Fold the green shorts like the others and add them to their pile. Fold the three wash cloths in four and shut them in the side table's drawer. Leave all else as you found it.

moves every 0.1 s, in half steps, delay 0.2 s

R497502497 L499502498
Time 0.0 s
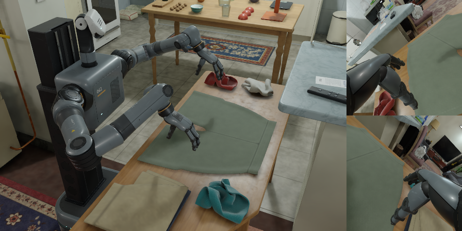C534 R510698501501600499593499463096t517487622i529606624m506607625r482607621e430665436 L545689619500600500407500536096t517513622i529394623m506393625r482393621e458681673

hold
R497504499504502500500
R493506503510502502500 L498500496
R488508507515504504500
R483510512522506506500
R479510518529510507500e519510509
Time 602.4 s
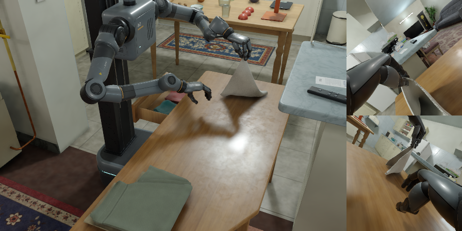C534 R535711598540591512587458526044t517517624i526577624m506577625r485577621e416670547 L592672632534590474428543554000t514461625i524447626m506448626r487453621e533654745

R501470502e497466499 L502470504e505466496
R501456502e497454499 L502456504e505456496
R501448502e498448495 L499448503e504454494
R501450502e498448496 L500448500e506454493
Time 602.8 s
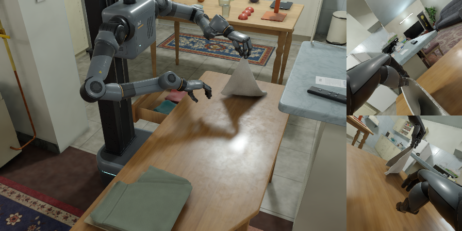C534 R535706598540591512587458526044t517517624i526577624m506577625r485577621e416664547 L592667633534590474428543554000t514461625i524447626m506448626r487453621e533648745

R501454502e497452497 L501454502e504456494
R501458502e496456500 L501460502e502460495
R501458502e496456500 L501460502e502460495
R501458502e496454500 L501458502e504458494
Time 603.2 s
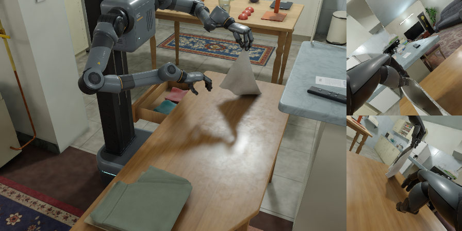C534 R535697598540591512587458526044t517517624i526577624m506577625r485577621e416656546 L592657632534590474428543554000t514461625i524447626m506448626r487453621e534640745

R501458502e496454500 L501458502e502458495
R501458502e496454500 L502458504e502458495
R499462503e496456502 L502462504e502458495
R499474503e495464504 L499474503e500466496
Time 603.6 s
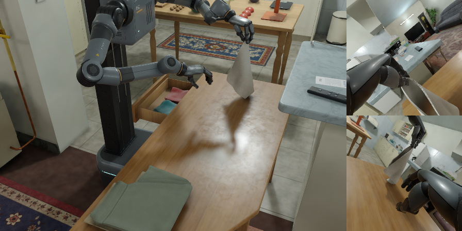C534 R535687598540591512587458526044t517517624i526577624m506577625r485577621e416647546 L592648632534590474428543554000t514461625i524447626m506448626r487453621e534631745

R501490502 L499490503
hold
hold
hold
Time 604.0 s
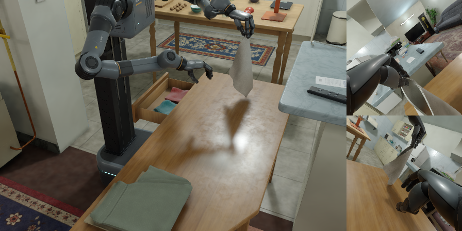C534 R535682598540591512587458526044t517517624i526577624m506577625r485577621e416640547 L592643633534590474428543554000t514461625i524447626m506448626r487453621e533624745

hold
hold
hold
hold
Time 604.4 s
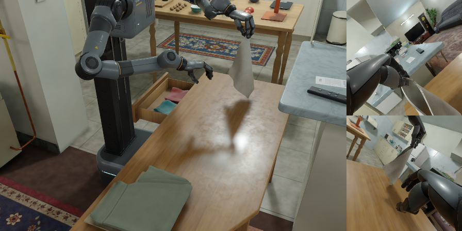C534 R535682598540591512587458526044t517517624i526577624m506577625r485577621e416640547 L592643633534590474428543554000t514461625i524447626m506448626r487453621e533624745

hold
hold
hold
hold
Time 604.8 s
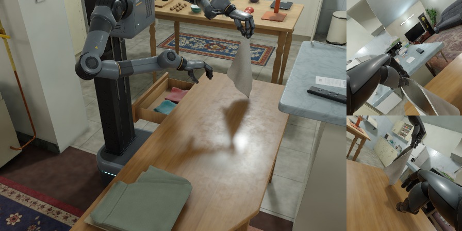C534 R535682598540591512587458526044t517517624i526577624m506577625r485577621e416640547 L592643633534590474428543554000t514461625i524447626m506448626r487453621e533624745

hold
hold
hold
hold
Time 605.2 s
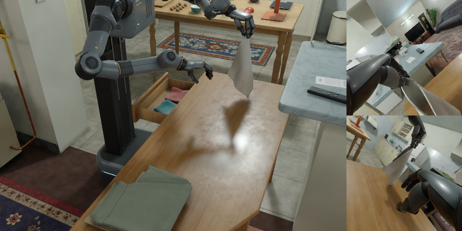C534 R535682598540591512587458526044t517517624i526577624m506577625r485577621e416640547 L592643633534590474428543554000t514461625i524447626m506448626r487453621e533624745

hold
hold
hold
hold
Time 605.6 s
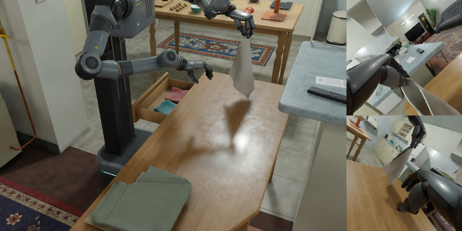C534 R535682598540591512587458526044t517517624i526577624m506577625r485577621e416640547 L592643633534590474428543554000t514461625i524447626m506448626r487453621e533624745

hold
hold
hold
hold
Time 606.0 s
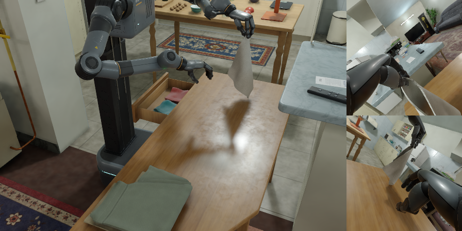C534 R535682598540591512587458526044t517517624i526577624m506577625r485577621e416640547 L592643633534590474428543554000t514461625i524447626m506448626r487453621e533624745

hold
hold
R503502501504502500500t500502500r500499500 L500500500500496500500
R506504499510504498500t501507499i500497500m500498500 L499500498500490500500
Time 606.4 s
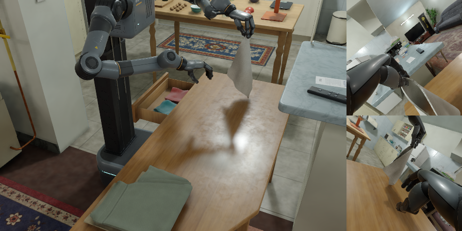C534 R535682598540591512587458526044t517517624i526577624m506577625r485577621e416640547 L592643633534590474428543554000t514461625i524447626m506448626r487453621e533624745

R508506499514506498500t500502500i500498500 L498500495500484500500
R509506496519506498500t500505500i500498500r500499500 L497500493501482502500
R513506494523508497500t500498500 L497500493501478502500
R514508496524510496500t500498500 L496500491500476500500
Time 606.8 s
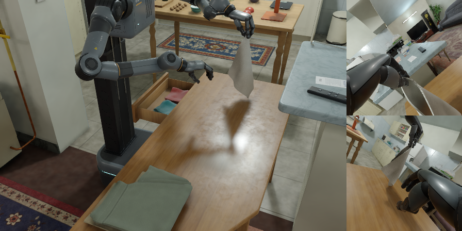C534 R536682598541589516587456521038t517521623i526575624m506576625r485576621e415642549 L591643632535591476424542549000t514461625i524447626m506448626r487453621e534626743

R514510496524510496500 L494500492500476500500
R514510496524508496500 L496498491501476502500
R515508495524508496500 L496500491501476502500
R514510496525510498500 L496500491501476502500
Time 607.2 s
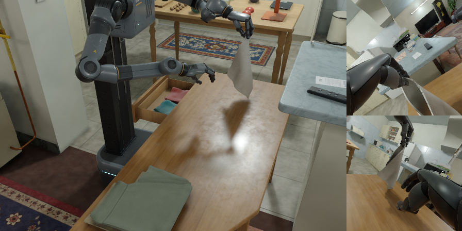C534 R539684597546584531587451505040t517519623i526575624m506575625r485575621e413649554 L590642630538591483416542534000t514461625i524447626m506448626r487453621e537630733

R514510496525510498500 L496500491500476500500
R514508496524510496500 L498500490500476500500
R514508496524510496500 L496500491501476502500e512500447
R514510496524510496500 L496500491501476502500
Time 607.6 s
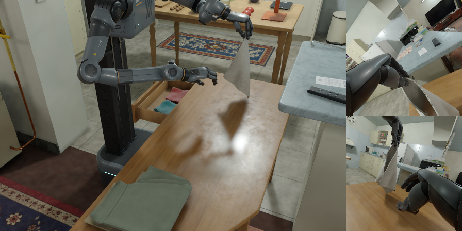C534 R542685596549577542586449492040t517519623i526575624m506575625r485575621e412653559 L590642628540591490411541520000t514461625i524448626m506448626r487453621e538632726

R514510496524510496500 L498500490500476500500
R514510496524510496500 L496500491501476502500
R514510496525508498500 L496500491501476502500
R514510496525508498500 L498500490500476500500
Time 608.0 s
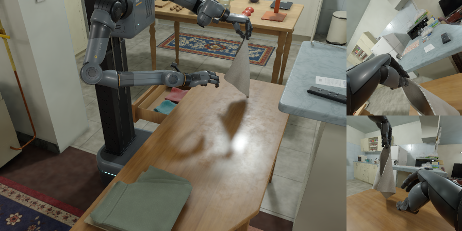C534 R545687595555566551583450476040t517519623i526575624m506575625r485575621e412658565 L589642625540592497409540504000t514461624i524448625m506447626r487453621e540633716

R514508496524510496500 L498500490500476500500
R513510499524510496500 L496500491501476502500
R513510499525510498500 L496500491501476502500
R514510496525510498500 L497498488500476500500e490504441
